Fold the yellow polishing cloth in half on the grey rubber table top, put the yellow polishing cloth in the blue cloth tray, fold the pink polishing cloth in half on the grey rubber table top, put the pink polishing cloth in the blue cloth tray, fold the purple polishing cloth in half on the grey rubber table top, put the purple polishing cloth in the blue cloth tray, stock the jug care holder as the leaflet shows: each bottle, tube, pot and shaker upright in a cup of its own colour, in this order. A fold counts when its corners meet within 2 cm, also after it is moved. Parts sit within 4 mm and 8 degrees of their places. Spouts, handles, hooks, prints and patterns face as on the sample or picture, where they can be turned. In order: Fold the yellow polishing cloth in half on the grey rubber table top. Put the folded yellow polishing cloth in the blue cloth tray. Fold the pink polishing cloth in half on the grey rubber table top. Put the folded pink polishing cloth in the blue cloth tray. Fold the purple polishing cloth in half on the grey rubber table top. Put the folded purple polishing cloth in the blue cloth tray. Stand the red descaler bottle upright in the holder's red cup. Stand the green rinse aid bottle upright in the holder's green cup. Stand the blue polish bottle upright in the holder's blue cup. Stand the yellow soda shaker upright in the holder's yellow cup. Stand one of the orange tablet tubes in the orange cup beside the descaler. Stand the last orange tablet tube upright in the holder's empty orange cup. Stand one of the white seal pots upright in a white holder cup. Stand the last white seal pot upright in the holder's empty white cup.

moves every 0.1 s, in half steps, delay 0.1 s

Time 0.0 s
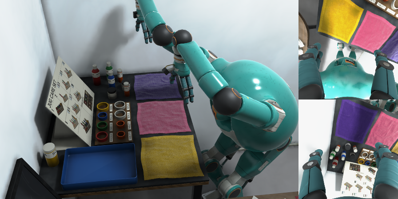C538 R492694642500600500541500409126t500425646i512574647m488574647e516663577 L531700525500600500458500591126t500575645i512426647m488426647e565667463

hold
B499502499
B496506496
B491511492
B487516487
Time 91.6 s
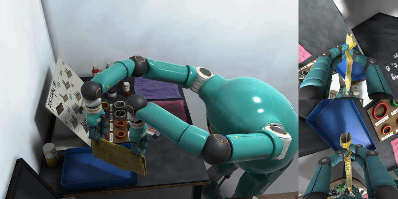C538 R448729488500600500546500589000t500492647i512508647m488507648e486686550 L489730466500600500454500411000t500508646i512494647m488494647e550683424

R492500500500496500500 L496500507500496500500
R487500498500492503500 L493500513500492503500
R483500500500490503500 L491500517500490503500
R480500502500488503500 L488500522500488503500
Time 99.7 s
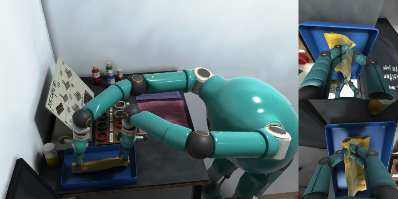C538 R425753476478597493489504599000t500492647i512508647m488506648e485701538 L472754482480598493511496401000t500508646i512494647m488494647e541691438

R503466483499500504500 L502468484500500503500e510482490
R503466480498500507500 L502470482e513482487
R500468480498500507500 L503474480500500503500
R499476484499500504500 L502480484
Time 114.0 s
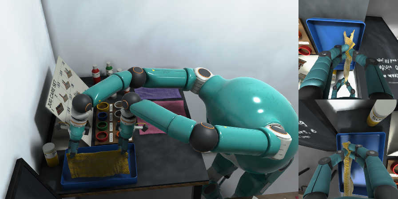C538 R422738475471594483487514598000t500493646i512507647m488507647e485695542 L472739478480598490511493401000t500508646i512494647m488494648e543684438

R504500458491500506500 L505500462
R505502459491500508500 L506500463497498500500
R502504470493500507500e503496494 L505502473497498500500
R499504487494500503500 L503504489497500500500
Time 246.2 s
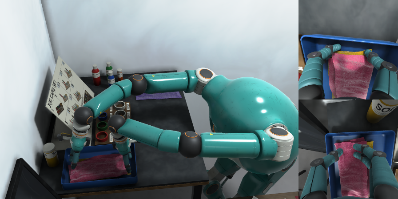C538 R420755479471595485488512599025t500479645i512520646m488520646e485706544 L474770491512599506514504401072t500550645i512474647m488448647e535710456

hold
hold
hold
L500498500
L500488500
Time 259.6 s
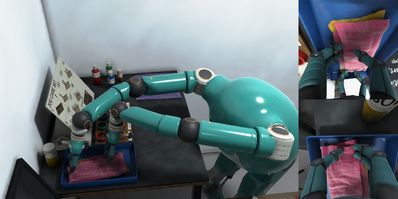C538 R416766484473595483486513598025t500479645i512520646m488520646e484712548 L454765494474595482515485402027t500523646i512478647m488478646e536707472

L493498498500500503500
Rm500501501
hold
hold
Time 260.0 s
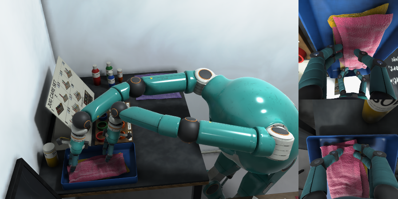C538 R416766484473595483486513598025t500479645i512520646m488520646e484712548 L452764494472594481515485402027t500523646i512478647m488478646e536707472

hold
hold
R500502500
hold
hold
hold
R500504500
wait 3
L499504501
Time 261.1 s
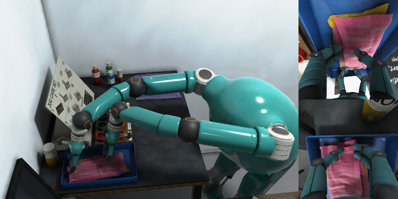C538 R416767484473595483486513598024t500479645i512520646m488520647e484712548 L452764494471594481515485402027t500523646i512478647m488478646e536707472

L499508501
L499512501
Rm500502500 L499512501
L499510501
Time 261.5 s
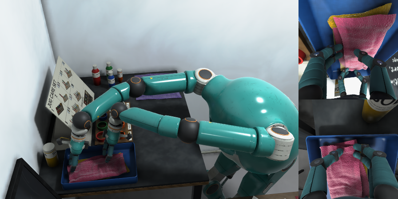C538 R416767484473595483486513598024t500479645i512520646m488520647e484712548 L452766494471594481515485402027t500523646i512478647m488478646e536708473

L499508501
hold
Rm500502501 L500502500
hold
hold
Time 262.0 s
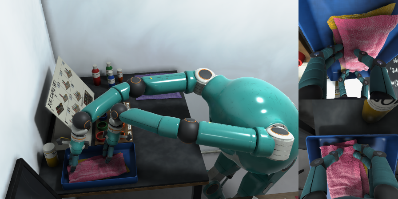C538 R416767484473595483486513598024t500479645i512520646m488520646e484712548 L452767495471594481515485402027t500523646i512478647m488478646e536709473

L500502500
L500504500
hold
L500506500
Rm500502501 L501504499
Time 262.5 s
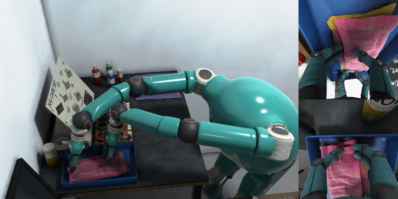C538 R416767484473595483486513598024t500479645i512520646m488520646e484712548 L452768495471594481515485402027t500523646i512479647m488478646e536709473

L507504499
L510504499i500499500
L510504499500500500500
L510504499
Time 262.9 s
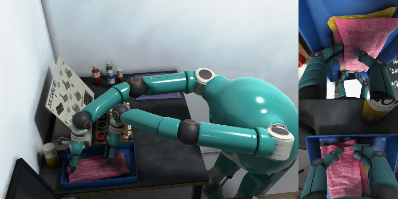C538 R416767484473595483485513598024t500479645i512520646m488520646e484712548 L453768494471594482515486402027t500523646i512480646m488478646e536708469

L510504499
L510504499i500498501
L511504500i500497501
L511504500
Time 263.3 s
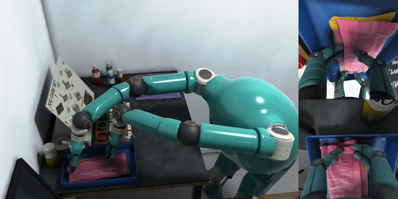C538 R416767484473595483485513598024t500479645i512520646m488520646e484712548 L456768494471594482516486402026t500523646i512480646m488478646e536706466

L511504497
Rm500502501 L513506499
L513506499
L513504502i500497502
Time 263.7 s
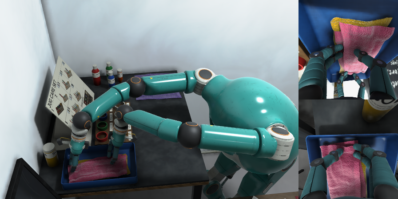C538 R417767484473595483486513598024t500479645i512520646m488520646e484712548 L457768494471594482516486402027t500523646i512479646m488478646e536705463

L513504502
L511506500
hold
L503506500500500497500
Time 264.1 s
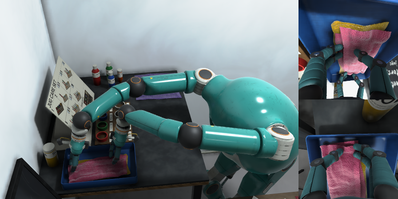C538 R417767484473595483486513598025t500479645i512520646m488520647e484712548 L459768494471594482516486402027t500523646i512479647m488478646e536703461

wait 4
R497500500
hold
hold
R497502500m500502501
hold
R497502500
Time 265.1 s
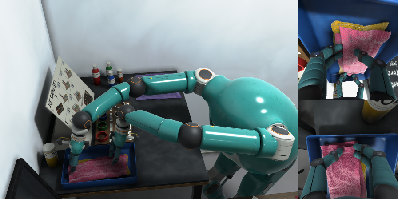C538 R416766484473595483486513598025t500479645i512520646m488520647e484712548 L459768494471594482516486402027t500523646i512478646m488478646e536703461

hold
hold
Li500498500
Rm500501501
L504508501
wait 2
L504508501i500497501
L507508502
Rm500501500
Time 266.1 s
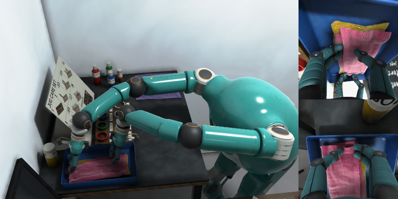C538 R416766484473595483486513598025t500479645i512520646m488520647e484712548 L459768494471594482516486402027t500523646i512479646m488478646e536703460

L507508502i500497502
L508508503
L510508502
Rm500502500 L508508500
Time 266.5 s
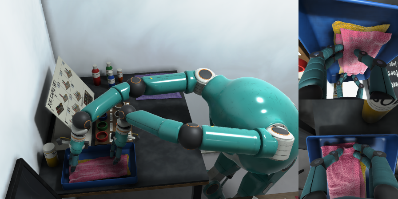C538 R416766484473595483486513598024t500479645i512520646m488520647e484712548 L460768494471594482516486402027t500523646i512480646m488478646e536703460

Li500495502
L504508501
hold
Li500495502
hold
Li500494502
R499494499m500501501 L504508501
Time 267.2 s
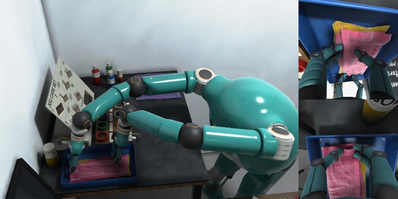C538 R416766484473595483486513598025t500479645i512520646m488520646e484712548 L461768494471594482516486402027t500523646i512479646m488478646e536702459

R500486500 L504504501
R500478500 L504492501
R500472500m500499500 L501480501i500494502
R501470499 L503472500
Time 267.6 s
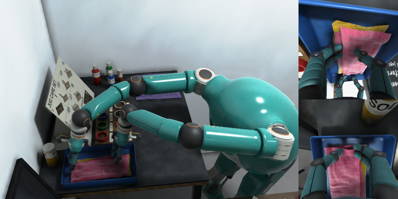C538 R416763484473595483486513598025t500479645i512520646m488521647e484710548 L462767494472594482516486402028t500523646i512476648m488478646e536702459

R504470499 L504468499i500501499
R510472496 L507468496i500504498
R513474493 L510470493
R519474490 L513472490i500503499
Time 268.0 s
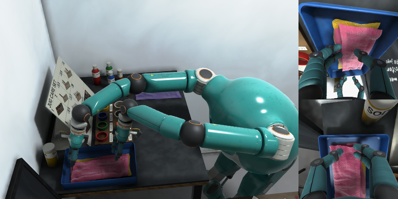C538 R418757483473595483486514598025t500479645i512520646m488521647e484707548 L463760493472594482516486402028t500523646i512476647m488478646e537698458

R521476490 L516472490
R519484493 L516478490
R514490495 L513486493
R509494497
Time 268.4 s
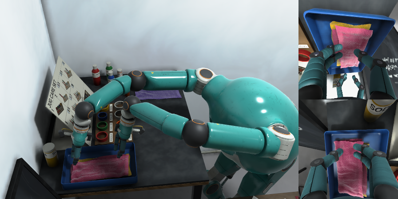C538 R422752481473595483486513598025t500479645i512520646m488521647e484704550 L466755491472594482516486402027t500523646i512478646m488478646e539694454

hold
hold
L500500500
R500496500500502497500 L503494497501502499500
R499492501502504493500 L506488494503504494500
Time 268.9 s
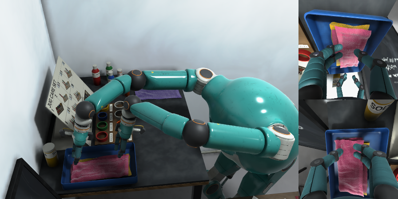C538 R423752481473595483486513598025t500479645i512520646m488521647e484704550 L466754491472594482516486402027t500523646i512478646m488478646e539693453

R500484503504506490500 L509480489506508489500
R503480506507508487500 L512476486507510485500
R507476507509510483500 L517472483509510483500
R508474509510510482500 L520468481510512482500
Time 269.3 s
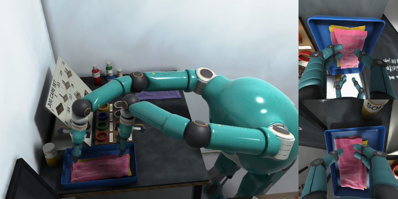C538 R423748483480597488492511599025t500479645i512520646m488521647e487702540 L469750489480597488508489401027t500523646i512478646m488478646e540692449

R513480507509510483500 L523468475510514479500
R513488504 L526470469510516476500
R506496503503504497500 L520478478509512483500
L509492492
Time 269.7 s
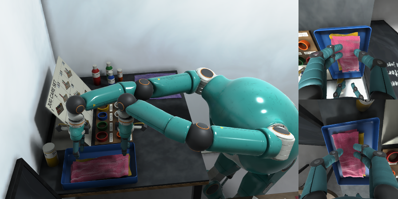C538 R426744484489599493499507600025t500479645i512520646m488521647e492701529 L475743483494600497497497400027t500523646i512478646m488478646e541691445

L503500497500500497500
R499500501
hold
hold
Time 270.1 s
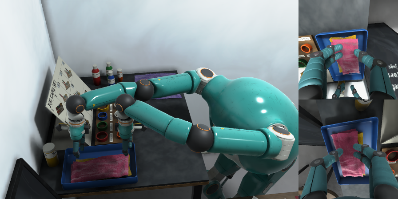C538 R426744484490599494499506600025t500479645i512520646m488521647e493701527 L475742483496600498496498400027t500523646i512478646m488478646e541691445

R504498499500502500500 L506498494500504500500
R513496502500506497500 L513498487500508500500
R524492505500514497500 L524496479500512500500
R535488505500520497500 L534492469500516497500
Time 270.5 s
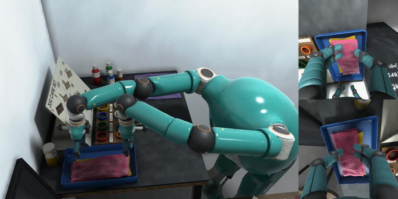C538 R427744484490599494501506600025t500479645i512520646m488521647e491700531 L477742481496600498493498400027t500523646i512478646m488478646e542691443

R547484505500524494500 L543490461500522497500
R554482507500530492500 L549490453500528497500
R556482507503532492500 L550488451500530497500
R556484507503532492500 L546488453500530497500
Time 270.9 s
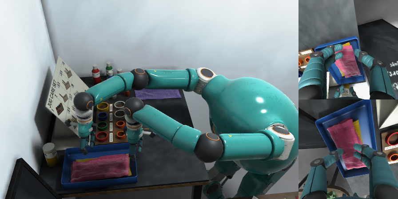C538 R436740486492600496520505598025t500479645i512520646m488521647e487697544 L486740473497600499477498403027t500523646i512478646m488478646e548689430

R558488508502534493500 L540492455500530497500
R555490508500534492500 L535494455500530497500
R556492507500534492500 L526496458500532497500
R556496507502534493500 L518498461500532497500
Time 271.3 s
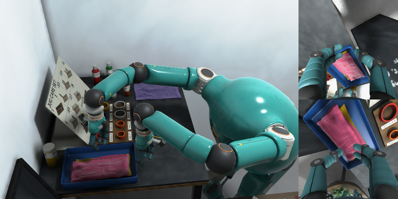C538 R449738487497600499544502590025t500479645i512520646m488521647e486695552 L495738463498600499455499411027t500523646i512478646m488478646e555688418

R555498505501532496500 L512498463500532497500
R554500507500532497500e501486527 L508500465499532499500
R555500505500534497500 L505500465500532500500
R554500507500534497500 L506500466500534500500
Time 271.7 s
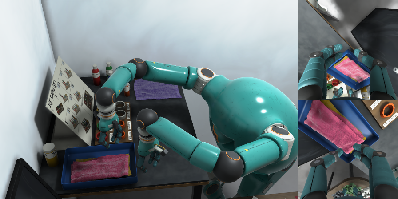C538 R461737489499600500565501576025t500479645i512520646m488521647e486692558 L498738455500600500434500425027t500523646i512478646m488478646e559690412

R552500505501534499500 L506500466500534500500
R554498507501534499500 L505500470500534500500
R552500505500534500500 L506500472500532500500
R552500505499534499500 L505500473499532499500e512500489
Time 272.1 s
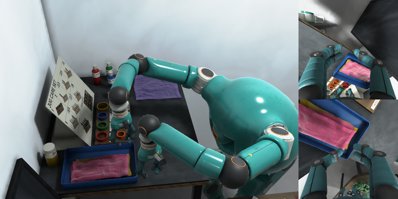C538 R473737490500600500582500557025t500479645i512520646m488521647e486690563 L499738448500600500417500444027t500523646i512478646m488478646e562691408

R547500505500530497500 L503500477499530499500e511496492
R538500505501526499500 L500500483500526500500e507502493
R528500503501520499500 L500500489500520500500
R521500502500514500500 L502500490500514500500
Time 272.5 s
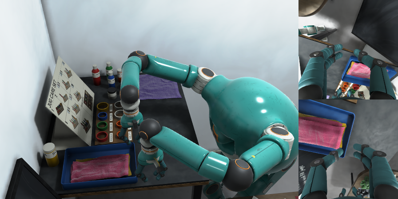C538 R483737491500600500593500537025t500479645i512520646m488521647e487688565 L500738443500600500407500464027t500523646i512478646m488478646e564692406

R513500502500508500500
L501500499499502501500
L500500500
L500500500500500500500
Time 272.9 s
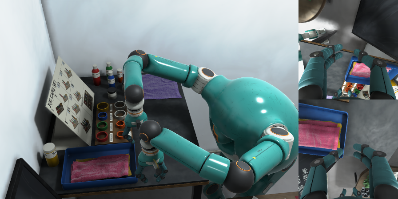C538 R486737492500600500595500530025t500479645i512520646m488521647e487688566 L500738441500600500404500470027t500523646i512478646m488478646e565692405

hold
B500500497
B499500491
R500500500 B499499482
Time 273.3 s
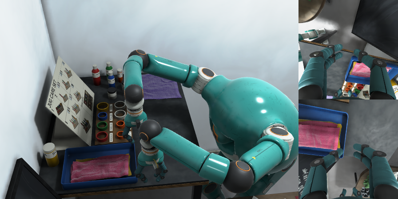C538 R486737492500600500596500530025t500479645i512520646m488521647e487688566 L500738442500600500404500471027t500523646i512478646m488478646e564692405

B498499473
L499500501 B498499465
B497498457
B496498450
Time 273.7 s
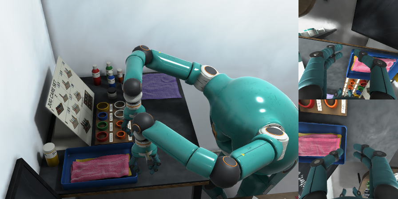C538 R484737504500600500598500521025t500479645i512520646m488521647e491688576 L493738453500600500402500480027t500523646i512478646m488478646e556692410

B496498444
B496498438
B496498432
B495498428
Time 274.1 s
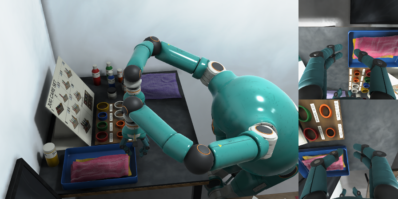C538 R484737529500600500600500503025t500479645i512520646m488521647e503688598 L483738477500600500400500498027t500523646i512478646m488478646e538692423

B495497424
B495497422
B494497419
B494497418
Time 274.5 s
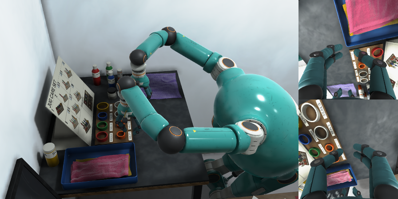C538 R491737565500600500597500477025t500479645i512520646m488521647e530688629 L477738515500600500403500524027t500523646i512478646m488478646e513692451

B494497419
B495498420
B495498423
B495497425
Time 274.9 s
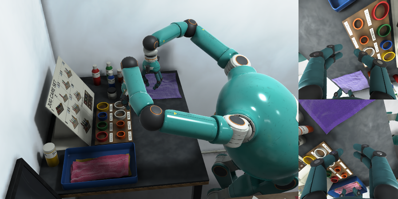C538 R504737592500600500590500456025t500479645i512520646m488521647e552688643 L479738546500600500410500544027t500523646i512478646m488478646e502692472

B495497429
B495498433
B496498438
B496498444
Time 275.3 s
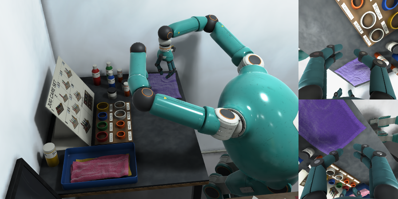C538 R524737618500600500577500436025t500479645i512520646m488521647e587688657 L490738579500600500423500564027t500523646i512478646m488478646e494692505

B497498451
B497498458
B498499466
B498499475
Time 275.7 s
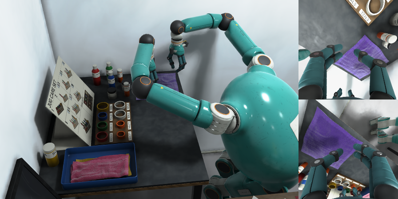C538 R537737629500600500569500427025t500479645i512520646m488521647e602688660 L498738595500600500432500573027t500523646i512478646m488478646e493692519

B499499483
B499500491
hold
hold
